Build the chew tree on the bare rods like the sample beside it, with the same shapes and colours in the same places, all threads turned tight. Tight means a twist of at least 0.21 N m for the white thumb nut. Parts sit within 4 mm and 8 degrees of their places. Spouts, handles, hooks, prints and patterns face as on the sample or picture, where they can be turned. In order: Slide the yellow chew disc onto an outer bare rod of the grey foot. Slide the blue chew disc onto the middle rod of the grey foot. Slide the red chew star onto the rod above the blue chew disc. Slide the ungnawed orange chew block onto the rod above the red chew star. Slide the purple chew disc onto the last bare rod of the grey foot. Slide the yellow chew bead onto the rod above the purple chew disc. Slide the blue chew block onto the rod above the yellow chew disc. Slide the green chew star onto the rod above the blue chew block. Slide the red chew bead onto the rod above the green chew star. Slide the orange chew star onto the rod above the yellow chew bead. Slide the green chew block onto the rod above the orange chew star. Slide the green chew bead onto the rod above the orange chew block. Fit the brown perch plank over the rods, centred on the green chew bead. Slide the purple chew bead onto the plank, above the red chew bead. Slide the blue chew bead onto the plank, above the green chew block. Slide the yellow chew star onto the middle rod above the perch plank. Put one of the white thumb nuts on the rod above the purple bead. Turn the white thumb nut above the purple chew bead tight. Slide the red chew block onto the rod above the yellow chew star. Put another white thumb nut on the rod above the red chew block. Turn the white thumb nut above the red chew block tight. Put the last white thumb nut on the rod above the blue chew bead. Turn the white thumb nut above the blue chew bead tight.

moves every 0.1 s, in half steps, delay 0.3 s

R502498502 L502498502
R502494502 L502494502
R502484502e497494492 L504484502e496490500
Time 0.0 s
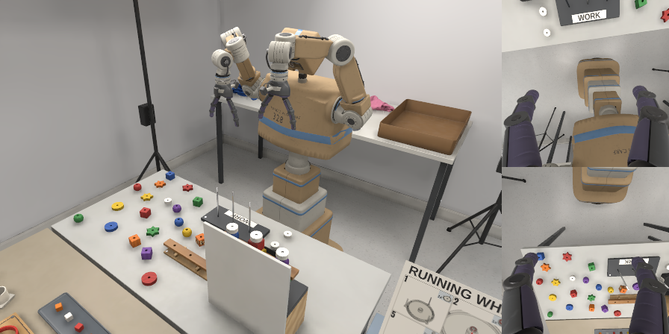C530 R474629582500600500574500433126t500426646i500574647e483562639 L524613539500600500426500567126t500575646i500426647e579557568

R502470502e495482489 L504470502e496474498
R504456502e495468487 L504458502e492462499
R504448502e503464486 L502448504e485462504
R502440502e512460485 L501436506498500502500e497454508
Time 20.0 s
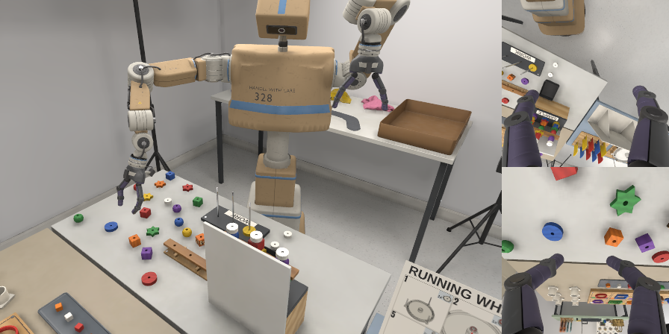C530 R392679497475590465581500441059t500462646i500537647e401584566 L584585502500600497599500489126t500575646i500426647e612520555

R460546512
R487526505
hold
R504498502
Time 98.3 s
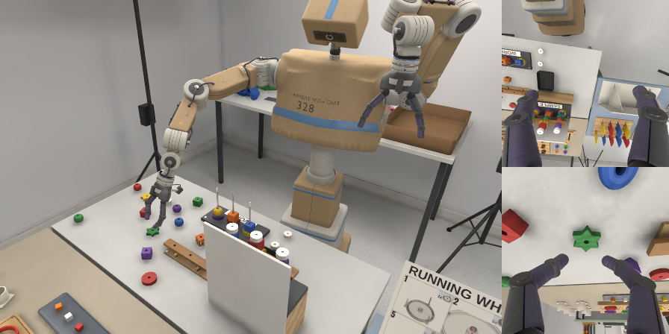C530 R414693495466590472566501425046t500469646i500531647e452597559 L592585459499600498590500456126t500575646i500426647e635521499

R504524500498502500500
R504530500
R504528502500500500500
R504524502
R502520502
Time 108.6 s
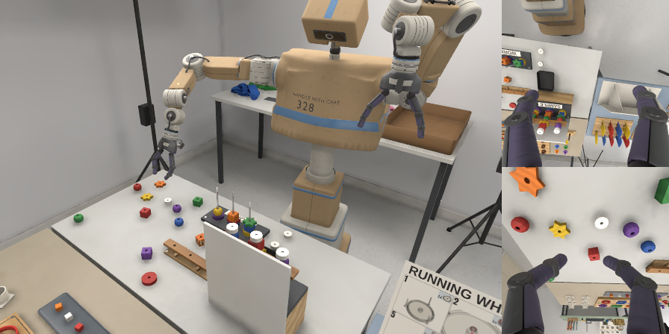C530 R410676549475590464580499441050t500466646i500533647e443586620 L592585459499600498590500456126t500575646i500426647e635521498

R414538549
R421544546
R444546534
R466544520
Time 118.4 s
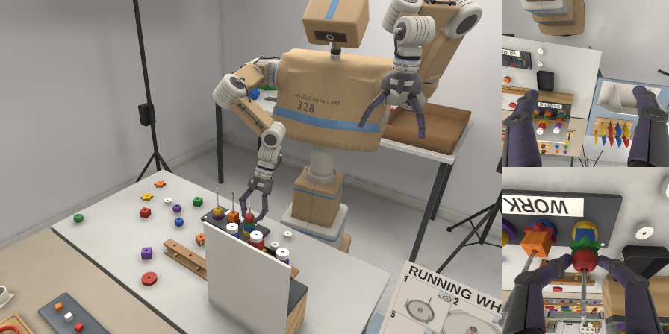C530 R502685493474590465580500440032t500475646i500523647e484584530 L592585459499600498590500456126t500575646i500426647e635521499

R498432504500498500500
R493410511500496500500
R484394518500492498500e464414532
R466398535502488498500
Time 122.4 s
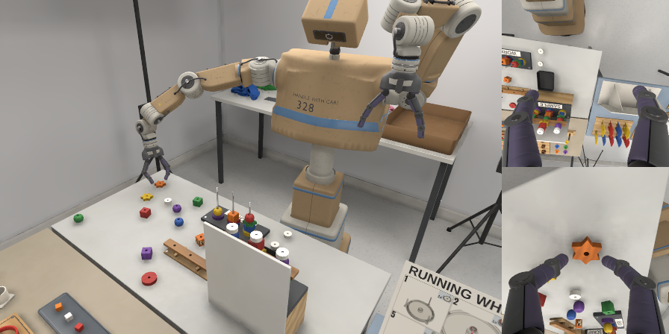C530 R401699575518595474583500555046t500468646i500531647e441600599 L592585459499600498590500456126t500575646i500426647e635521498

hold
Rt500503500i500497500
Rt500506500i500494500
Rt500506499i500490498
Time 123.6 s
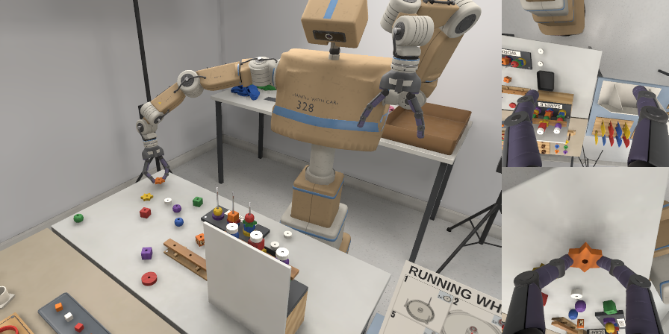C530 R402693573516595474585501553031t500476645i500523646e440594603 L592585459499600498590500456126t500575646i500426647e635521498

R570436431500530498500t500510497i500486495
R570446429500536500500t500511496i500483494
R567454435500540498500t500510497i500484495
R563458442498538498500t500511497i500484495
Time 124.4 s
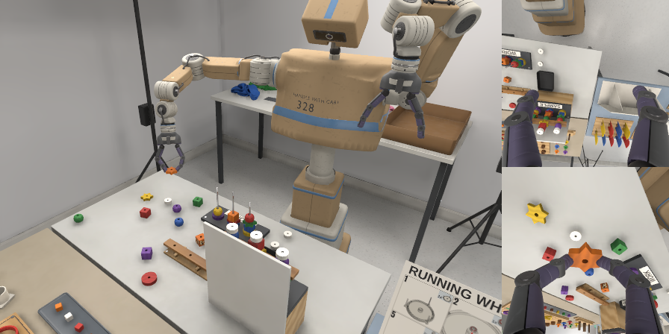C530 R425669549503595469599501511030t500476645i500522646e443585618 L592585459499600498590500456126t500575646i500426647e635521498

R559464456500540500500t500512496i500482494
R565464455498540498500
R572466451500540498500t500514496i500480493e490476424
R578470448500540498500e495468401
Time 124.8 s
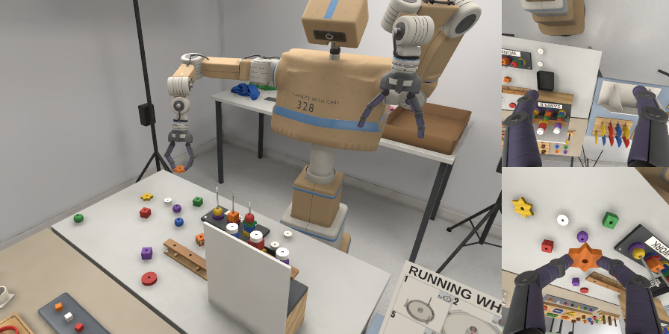C530 R436662540494595470598501483030t500476645i500522646e441583613 L592585459499600498590500456126t500575646i500426647e635521498

R587476441500538500500e501462381
R593482438500534500500e514452367
R595494440500528498500e533448359
R593508444500522498500e547460364
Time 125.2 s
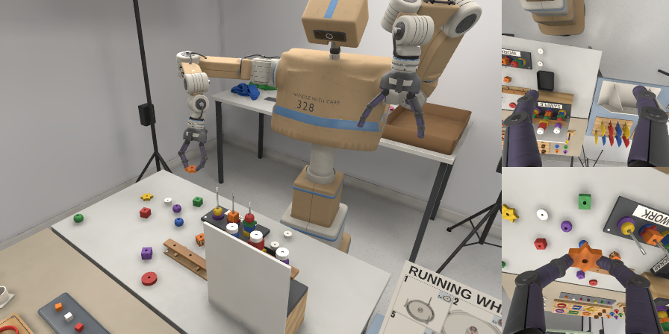C530 R449657530487595472591500459029t500476646i500522646e440579600 L592586459499600498590500456126t500575646i500426647e635520498

R575526456500516500500e547480386
R549536473500512500500e532502425
R523530488t500510497i500485496e518510460
R508512499t500509498i500487497
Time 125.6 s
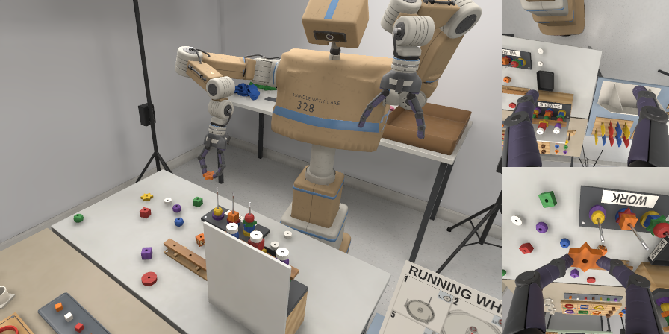C530 R469658517482595475582501443029t500476646i500522646e447569567 L592585459499600498590500456126t500575646i500426647e635521499

R502500502t500505499i500492498
hold
Rt500506498
R502506500
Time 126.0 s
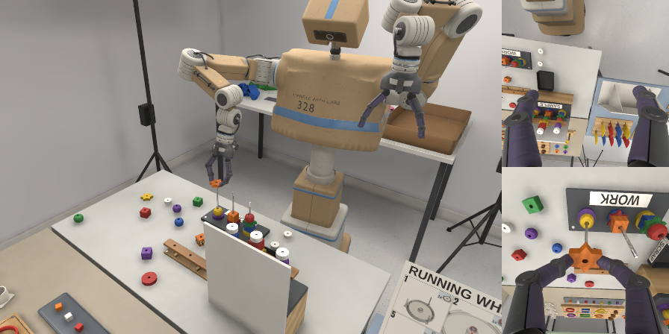C530 R471662515481595476580501440030t500476646i500523646e450570562 L592585459499600498590500456126t500575646i500426647e635521498

R504520500
R504532502
R502540502
R502556502
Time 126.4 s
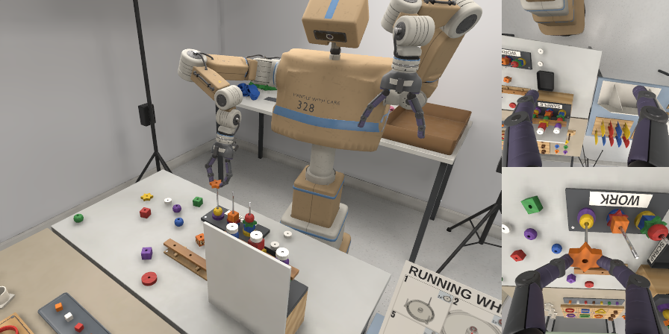C530 R472664515481595475580500440030t500476646i500523646e450571562 L592585459499600498590500456126t500575646i500426647e635521498

R502574502
R502580502i500490497
R502568502498500500500t500508497i500488496
R502548504t500510497i500486495
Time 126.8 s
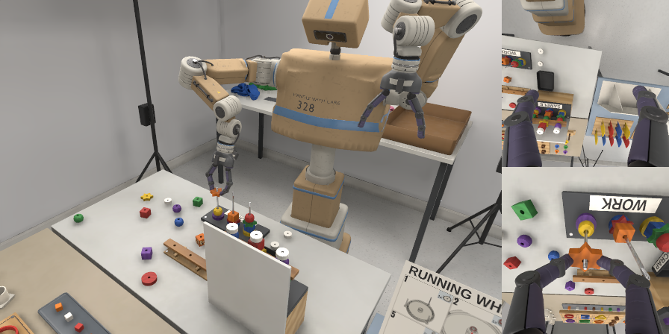C530 R472674515481595476580501440031t500476646i500523646e450577560 L592585459499600498590500456126t500575646i500426647e635521498

R502528502t500511497i500484495
R502512502i500485495
Rt500506499i500491498
hold
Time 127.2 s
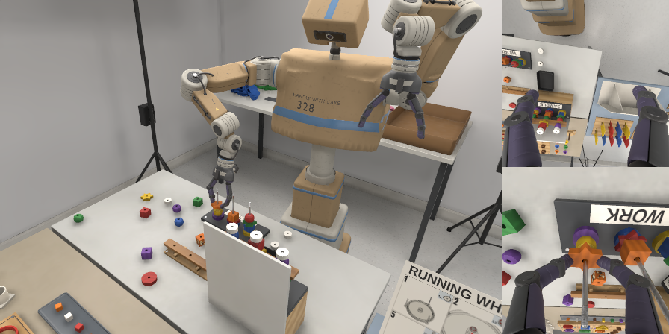C530 R472687515481595475580500440030t500476646i500522646e450588559 L592585459499600498590500456126t500575646i500426647e635521498

hold
Rt500506498
hold
R502496500
R504496500
Re505494492
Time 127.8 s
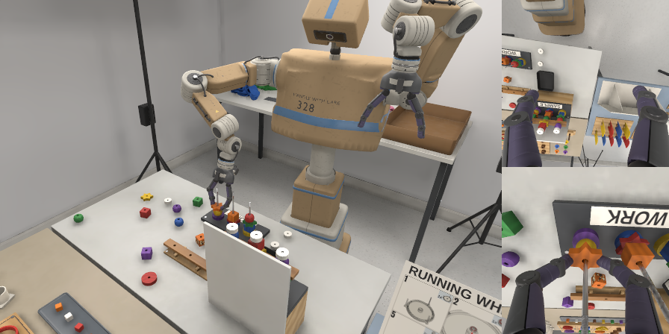C530 R472689515482595475580500440031t500476646i500523646e450589559 L592585459499600498590500456126t500575646i500426647e635521498

R502498500
hold
R502498502t500505499i500492498
Rt500502499i500497499
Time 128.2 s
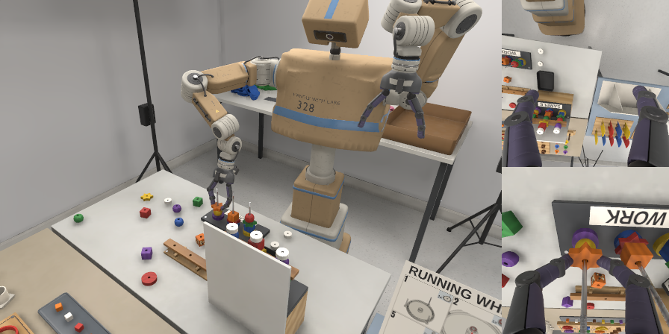C530 R472689515482595475580500440031t500476646i500523646e450589559 L592585459499600498590500456126t500575646i500426647e635521498

R502494502t500499500i500501500
Rt500497500i500503500
R502494502t500495500i500505500
R502492502t500491500i500509500
R502490502t500494500
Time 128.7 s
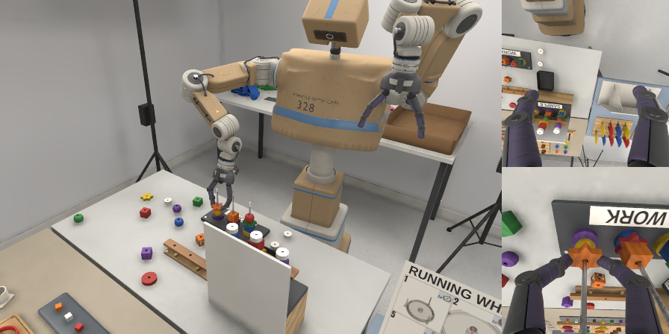C530 R472688515482595475580500440033t500475646i500524646e450588559 L592585459499600498590500456126t500575646i500426647e635521498

R502482502i500505500
R502474502
R502460514
R504452533498498502500
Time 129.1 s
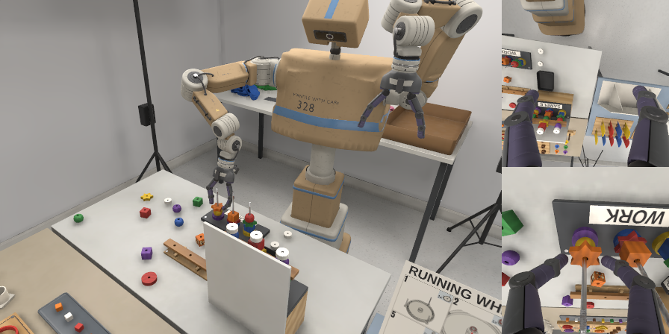C530 R472687515482595475580500440048t500467646i500531647e450588559 L592585459499600498590500456126t500575646i500426647e635521498

R490460557496492502500
R467476579494484503500
R443500582491478505500
R428522573489474507500e461540677
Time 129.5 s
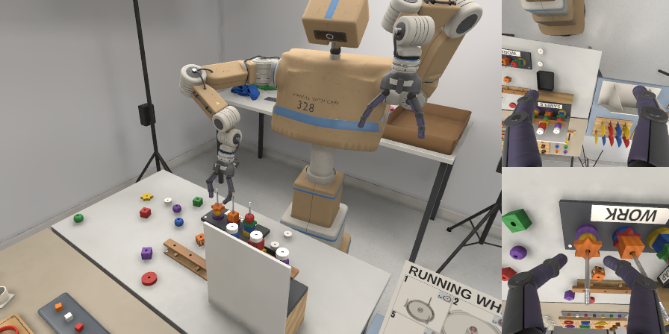C530 R472681518481595474581500441050t500467646i500533646e449583561 L592585459499600498590500456126t500575646i500426647e635521498

R421542558489476507500
R421554546489480507500
R441554528491486505500
R462550516
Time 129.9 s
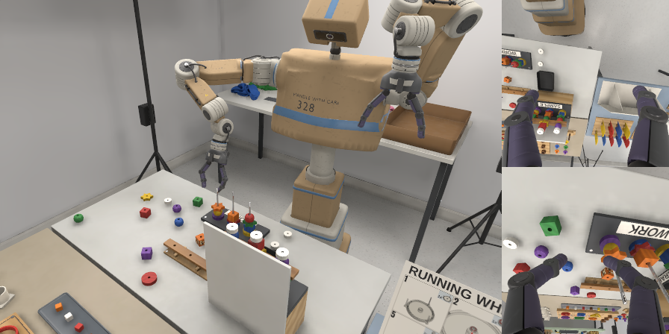C530 R462680532483593466588499453050t500467646i500533646e440586589 L592585459499600498590500456126t500575646i500426647e635521498

R485532504
R498512502498498500500
hold
R502498502
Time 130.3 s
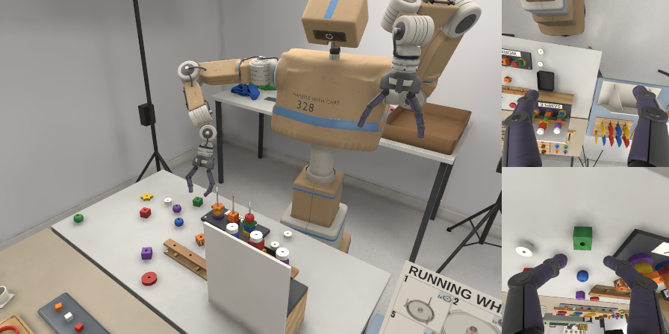C530 R449692539483590460592500462050t500467646i500533646e440592607 L592585459499600498590500456126t500575646i500426647e635521498

Rt500503500i500497500
R502508500i500495499
R504518500i500498500
R504524500t500505499i500494499
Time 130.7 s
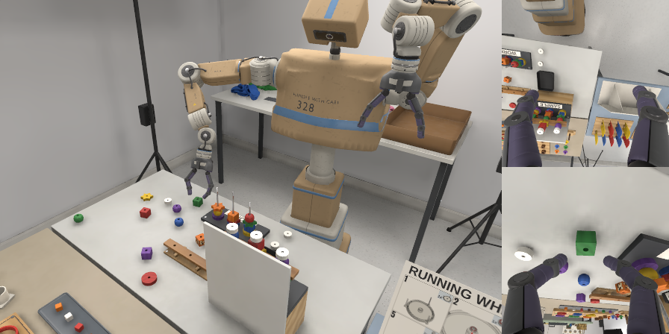C530 R449693539484590459593500462050t500467646i500533646e441593607 L592585459499600498590500456126t500575646i500426647e635521498

R502526502t500501500i500500501
R502524500
R502520502
R504510500
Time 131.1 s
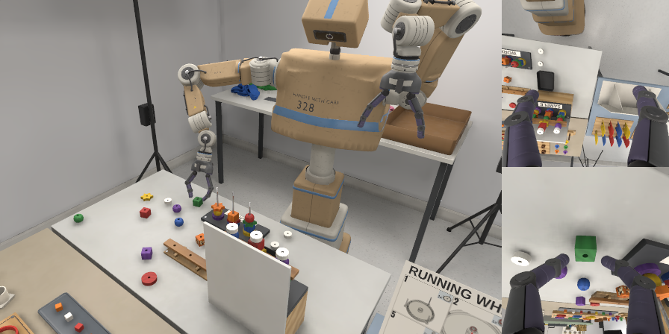C530 R449697539484590459593500463040t500471646i500528646e441595605 L592585459499600498590500456126t500575646i500426647e635521498

hold
hold
Rt500503500i500496500
Ri500498499
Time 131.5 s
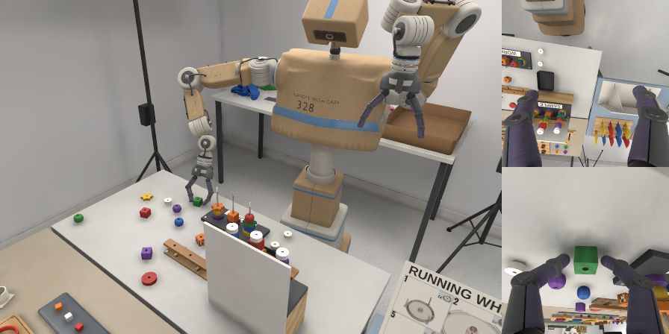C530 R449701539484590459593500463042t500470646i500529647e441597603 L592585459499600498590500456126t500575646i500426647e635521498

Rt500505499i500491498
Rt500505500i500495500
hold
Rt500504501i500497501
Rt500504500i500495500
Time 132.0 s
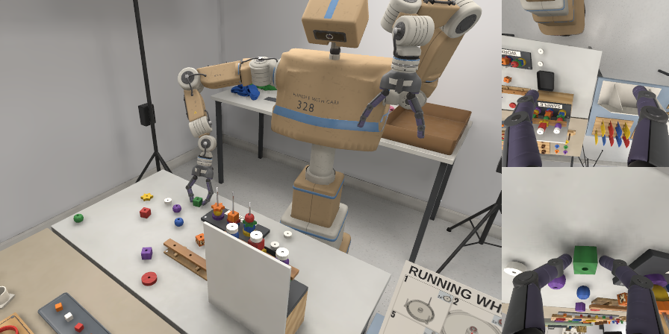C530 R449701539484590459593500463036t500474646i500526646e441597603 L592585459499600498590500456126t500575646i500426647e635521498

R502498500t500505498i500492497
Rt500510496i500484494
Rt500514494i500479491
R502494502i500480493
R504476500t500514495
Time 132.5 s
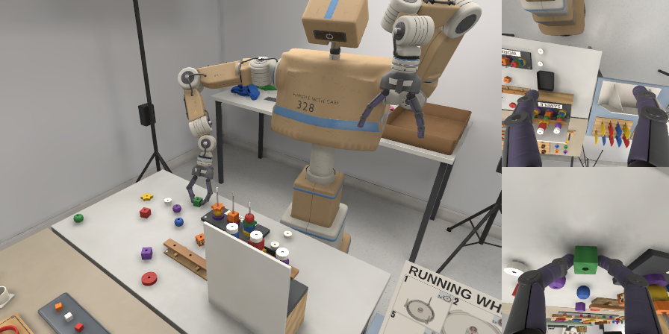C530 R449701539484590459593500463027t500478646i500522647e441597603 L592585459499600498590500456126t500575646i500426647e635521498

R504450498i500480493
R509424495500504502500
R513408491500506502500
R522398482500510500500
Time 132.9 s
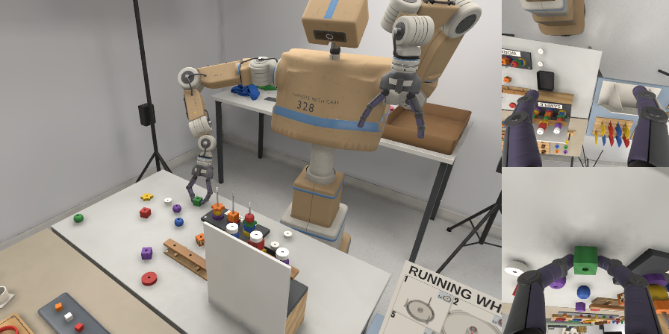C530 R449699539484590459593500462025t500479645i500520646e441595605 L592585459499600498590500456126t500575646i500426647e635521498

R527402475500512500500
R536408464502516500500
R545414457502520500500
R550418451502520500500
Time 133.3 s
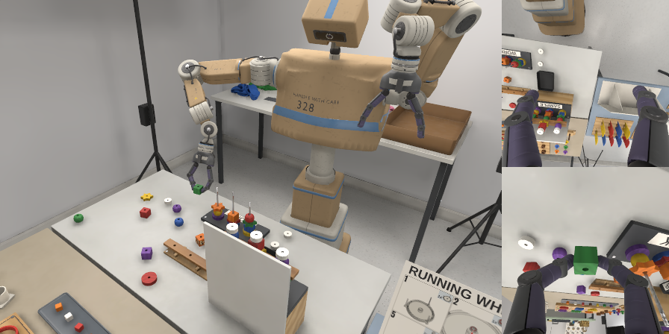C530 R451683537482590459591500459024t500479645i500520646e440590608 L592585459499600498590500456126t500575646i500426647e635521498

R554422448502520500500e521434361
R559442442502516500500e542418356
R563464438502512502500e558422359
R552494449500508502500e554462391
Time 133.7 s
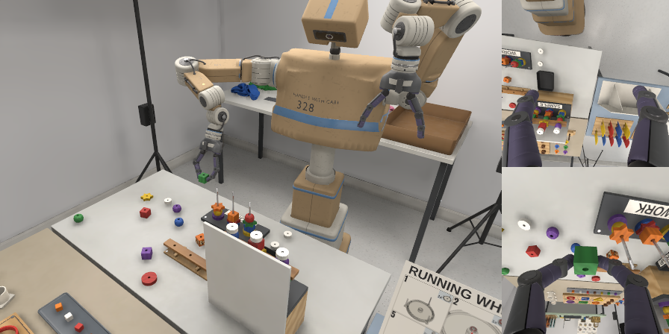C530 R460664528477590462585499447024t500479645i500520646e441579584 L592585459499600498590500456126t500575646i500426647e635521498

R536518468e533500433
R518524486
hold
R502500502500500500500
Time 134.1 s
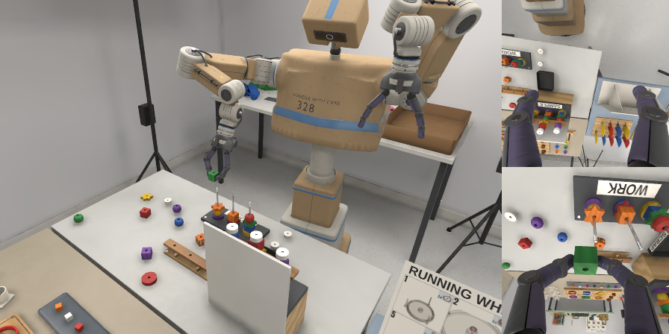C530 R470658517474590464581500441024t500479645i500520646e449569564 L592585459499600498590500456126t500575646i500426647e635521498

hold
hold
R502512502
R502528502
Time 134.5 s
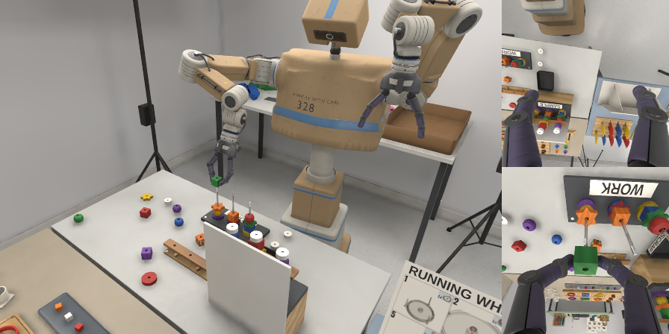C530 R472662515474590465580500440024t500479645i500520646e451571560 L592585459499600498590500456126t500575646i500426647e635521498

R502548502
R502562502
R502576502
R502580502
